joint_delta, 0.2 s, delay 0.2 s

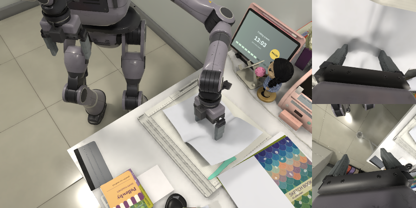R joints 109 -3 -86 75 -72 97 -100, 398 61 1011, 0 0 -100, 0 100 0, 94. L joints 36 63 -32 85 59 -87 -40, 464 513 783, 15 13 -98, 74 64 20, 93. Torso joints 299. Camera 947 399 1601, -56 -8 -83, -14 99 0

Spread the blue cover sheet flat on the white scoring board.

R500498500497500501499500 L575436479350529429410501
